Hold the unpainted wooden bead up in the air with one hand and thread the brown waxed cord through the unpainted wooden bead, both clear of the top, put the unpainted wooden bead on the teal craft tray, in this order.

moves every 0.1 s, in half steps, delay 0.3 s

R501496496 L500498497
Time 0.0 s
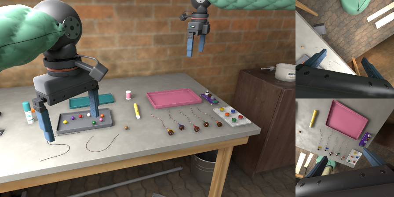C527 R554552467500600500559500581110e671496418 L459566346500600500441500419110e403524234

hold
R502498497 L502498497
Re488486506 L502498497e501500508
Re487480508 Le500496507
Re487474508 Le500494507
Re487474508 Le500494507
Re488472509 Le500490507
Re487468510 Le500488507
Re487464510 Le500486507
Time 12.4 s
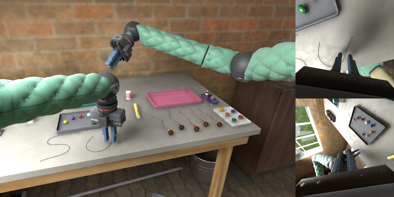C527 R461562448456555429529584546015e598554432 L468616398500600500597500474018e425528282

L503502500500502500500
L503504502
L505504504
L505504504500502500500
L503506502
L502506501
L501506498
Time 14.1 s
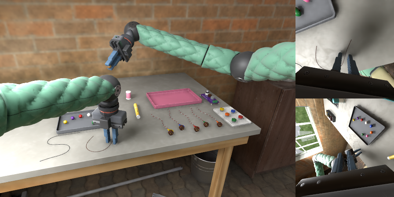C527 R461562448456555429529584547015e598554432 L469619399500600500596500472018e426530284

hold
L501498498500500500497
hold
L501496498500500500497
hold
L501496496502500501497
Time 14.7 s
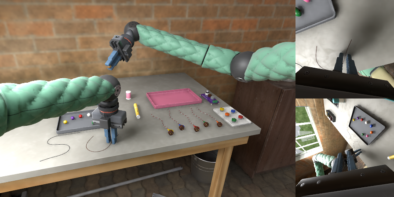C527 R461562448456555429529584547015e598554432 L468619399500600499596500472012e426530284

hold
L500496497500500500497
hold
L501498498
hold
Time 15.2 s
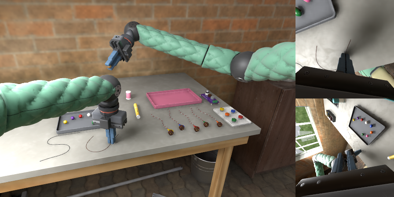C527 R461562448456555429529584546015e598554432 L468619399499600500596500472000e426530284

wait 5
L502498497
hold
hold
hold
L500478497
L500456497501498498500
L502434497497484490500
L508420496493468480500e498494499
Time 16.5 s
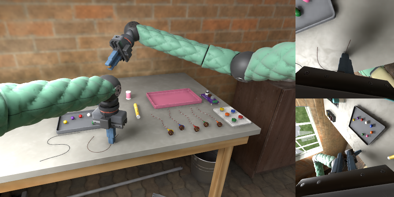C527 R461562448456555429529584547015e598554432 L469619399500600500596500472000e426530284

R499496492 L510408497493452470500e493498490
R495496486 L511404498494440461500e486508475
R488496479 L510398503498434456500e484518468
R486496475 L511396508503434455500e483524465
R484496471 L510400520508434456500e485526464
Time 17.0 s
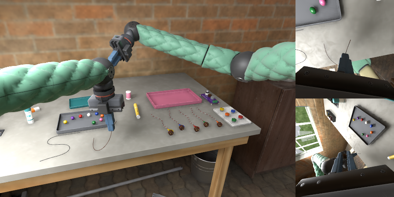C527 R461562448456555429529584547015e598554432 L470603399513599498599487493000e423526281

R484496468 L509404534511434458500e490528470
R484496471 L511412556517434460500e498532483
R486496475 L511424576523434462500e505536494
R490496480 L511442583525440466500e512538504
R494496485 L506454582526444472500
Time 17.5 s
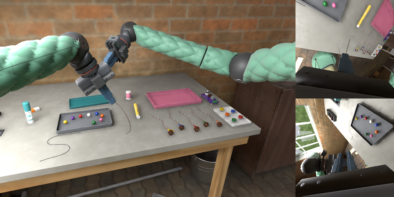C527 R457562442456555429529584547015e597555431 L472577404546586520573450546000e417529269

R497496490 L500466567523454479500
L495474551520466487500
L489484532512482494500
L486492519
L488496509
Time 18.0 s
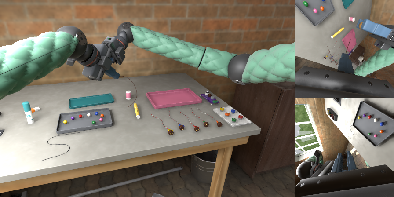C527 R455562437456555429529584547015e595556431 L473562424546565561527425560000e418535268

R500498497
hold
R501496496
hold
hold
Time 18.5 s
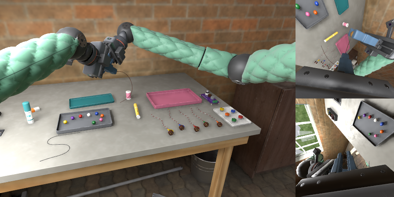C527 R455562438456555429529584546015e595556431 L471561430543560567520421558000e419537269

L501496498
hold
hold
hold
hold
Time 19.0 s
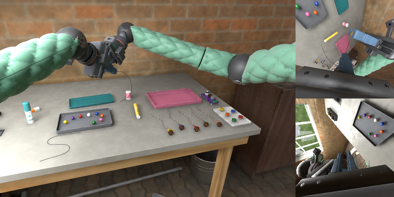C527 R455562437456555429529584546015e595556431 L471561430543560567520421558000e419536269

hold
hold
L500496497500504500500
L497496498502508501500
L495496496502510501500
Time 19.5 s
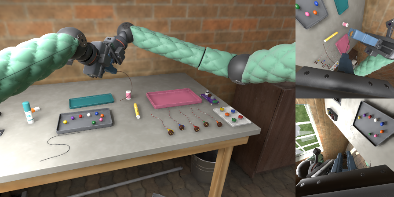C527 R455562437456555429529584547015e595556431 L471561430543560567520421558000e419536269

L495496496502510501500
hold
L501498496500502500500
hold
hold
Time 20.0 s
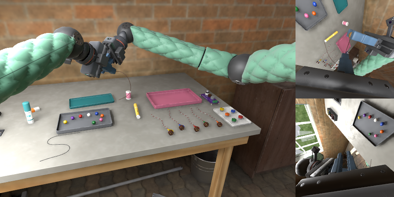C527 R455562437456555429529584546015e595556431 L470561430547560565524421556000e420538270

L501496498
hold
hold
hold
hold
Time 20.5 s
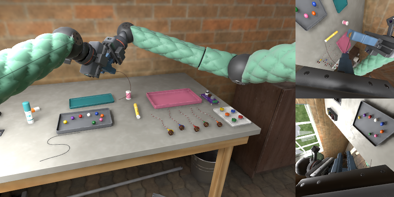C527 R455562437456555429529584547015e595556431 L470561430547560564525421556000e420538270

hold
hold
hold
hold
hold
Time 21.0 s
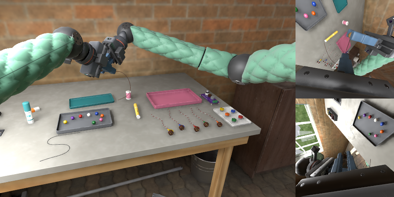C527 R455562437456555429529584547015e595556431 L470561430547560564525421556000e420538270

L498496496
L497496498
L494496498e508502513
L494496501
L490496503
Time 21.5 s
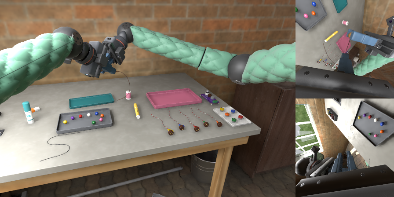C527 R455562437456555429529584546015e595556431 L470561430547560564525421556000e420538270

L488496506
L484496508
L481496509
L481496509
L483496510
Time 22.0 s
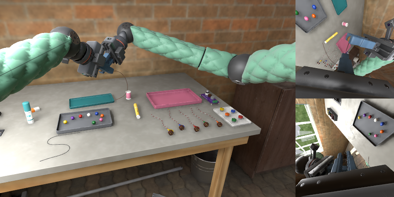C527 R455562437456555429529584547015e595556431 L467561431547560564525421556000e420538271

L481496509
L482496507
L489496504
hold
hold
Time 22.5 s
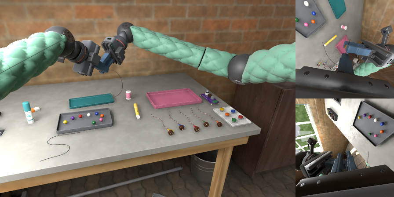C527 R455562437456555429529584547015e595556431 L462561435547560564525421556000e422538273

hold
L501496496
hold
hold
hold
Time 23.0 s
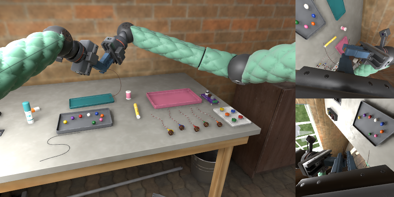C527 R455562437456555429529584547015e595556431 L460561436547560564525421556000e422538274

hold
hold
L501496496500500500513
hold
hold
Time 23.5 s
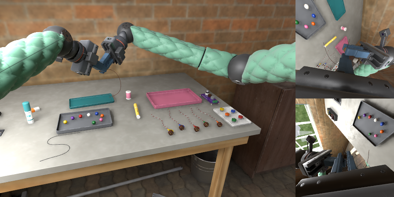C527 R455562437456555429529584546015e595556431 L460561436547560564525421556000e422538274

hold
hold
L497490490
L491480478500500500503e497494498
L477474478503500502500
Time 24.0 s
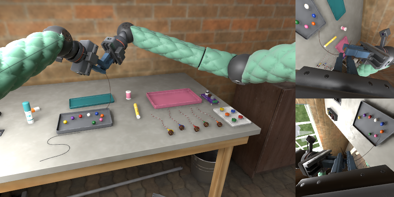C527 R455562437456555429529584547015e595556431 L460561435547560564525421556013e422538274

L462476491505500506505
L456484509506502509500
L452492524506502512500
L467504531507500510500
R501496498 L493514530e526508542
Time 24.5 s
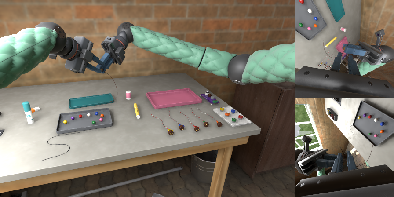C527 R455562437456555429529584547015e595557431 L456557433546560565526420554021e420536270

L508518526
L515514521
L514510511
L506504502
hold
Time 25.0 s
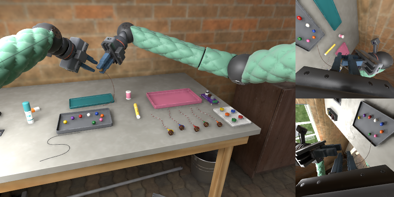C527 R455562438456555429529584546015e595556431 L449560441543560567532420551021e423536276

hold
hold
hold
hold
L502494497
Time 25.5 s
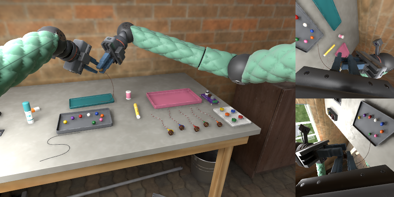C527 R455562437456555429529584547015e595556431 L451562442542560568532420551021e424537278

hold
hold
hold
L500496497
hold
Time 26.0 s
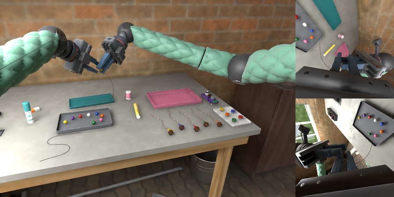C527 R455562438456555429529584546015e595556431 L451561443542560568532420551021e424537278

hold
hold
L501496496500500500479
hold
hold
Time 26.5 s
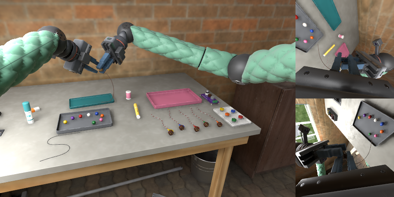C527 R455562438456555429529584547015e595556431 L451561443542560568532420551021e424537278

hold
hold
hold
L497496500
L484496508
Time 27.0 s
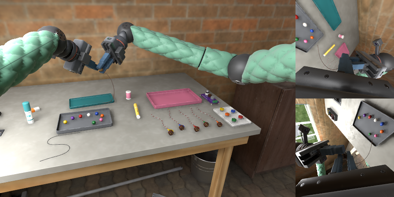C527 R455562438456555429529584547015e595556431 L451561443542560568532420551000e424537278

L471496516
L461496523
L455496527e533494549
L453496527
L455494524502500501500
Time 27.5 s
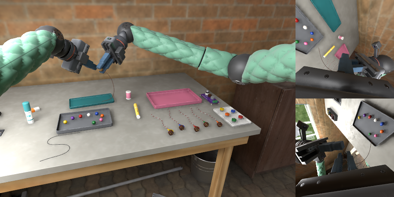C527 R455562438456555429529584547015e595556431 L448562445543560567532420551000e426537280

L463494520
R501496496 L475494514
L486494505
L497496498
hold
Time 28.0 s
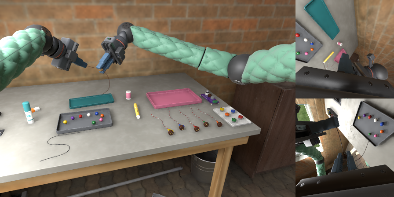C527 R455562438456555429529584547015e595556431 L436562452543560567532420551000e431535288

hold
hold
hold
hold
L501494496500500500524
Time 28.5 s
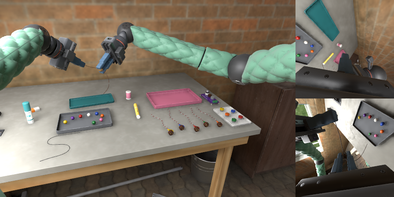C527 R455562437456555429529584547015e595556431 L434562453543560568532420551000e432535290

hold
hold
hold
hold
hold
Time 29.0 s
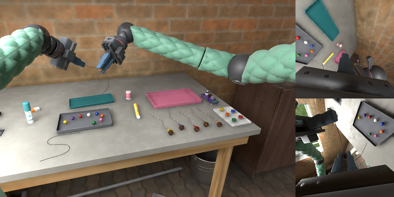C527 R455562437456555429529584546015e595557431 L434561453543560567532420551005e432535290

L496488489
L486476475
R496500502505494496500 L484466448500500500503e479494475
R490510510516484492500 L488464419e459498445
R481520523530472487500 L501472398500500500506e451508421
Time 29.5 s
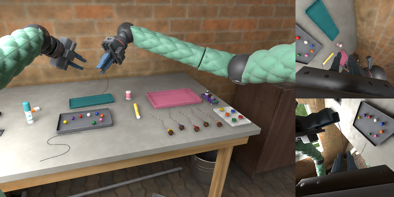C527 R455562437456555429529584546015e595557431 L434561453543560567532420551024e431535289

R473532537543460482500 L517488390e454516414
R467538548554452480500 L528496391500500500503
R463542557560446482500 L534500391
R461542563566444489500 L537500390500502500504
R458540563568444496500 L537500390e474518414
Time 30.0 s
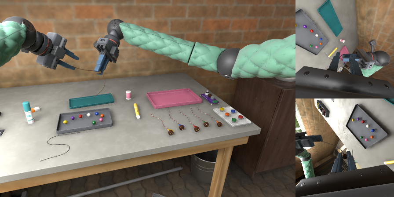C527 R451567443474571434524571566015e581549432 L433555432542560568532420551030e418534268

R458540563565444503500 L535500389498502499504e477514413
R460540560563446509500 L535498389e480510416
R466550559549460511500 L535500389500502500503e484512414
R468564556525480506500 L534500391e487510413
R471580556 L534502391500500497504
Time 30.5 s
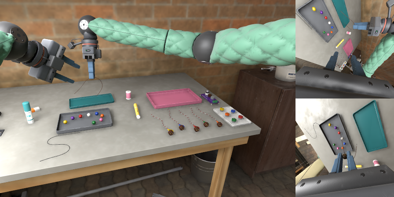C527 R439579459503598478485522596015e559535429 L442555404542561568532420551041e408537241

R476588549 L532502389500500497500
R481588546 L531502398
R486584542 L526498415e499502434
R492574534 L519498444
R497560520 L509498474
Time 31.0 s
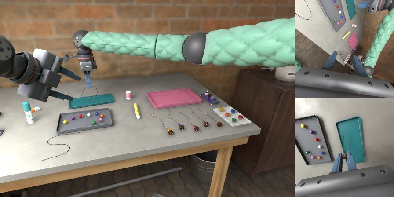C527 R431597474501600499467501594015e548537424 L451556376542560568532420551048e405537215

R501544508 L505498494500502500503
R503528500
R505514496
R504502495
hold
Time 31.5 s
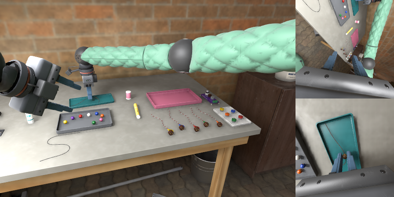C527 R428616482500600500467500594015e536541416 L455556364542560568532420551050e404537204

hold
R504496495
hold
hold
hold
hold
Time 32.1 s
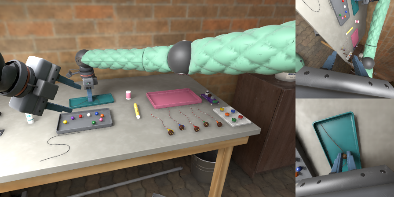C527 R428618482500600500467500594015e535542415 L455556364543560568532420551051e404537204

R504494495500498500510
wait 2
R505496496
R505492496
R502474497
R502452497502500501511e470476490
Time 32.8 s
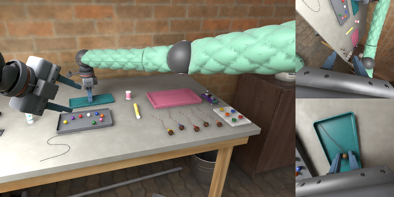C527 R428618482500600500466500594025e535542415 L455556364543560568532420551051e404537204

R502428497e477466498
R504412498499500502516e478460499
R502398497
R502392497500502500508
R501410496
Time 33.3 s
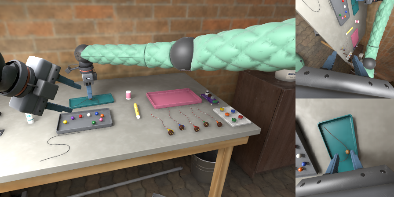C527 R428610483500600501466499594036e538538418 L455556364543560568532420551051e404537204

R500436497
R503466500
hold
hold
hold
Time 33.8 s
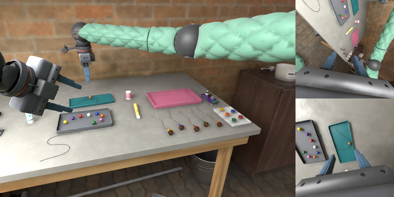C527 R428587482500600501467499594060e542529422 L455556364543560568532420551051e404537204

hold
hold
hold
hold
hold
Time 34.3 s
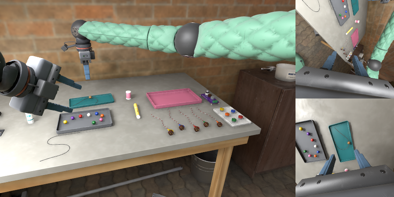C527 R428586483500600500467500594060e542529423 L455556364543560568532420551051e404537204

hold
hold
hold
hold
hold
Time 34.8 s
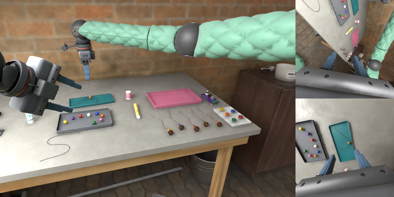C527 R428585483500600500467499594060e542529423 L455556364543560568532420551051e404537204

done
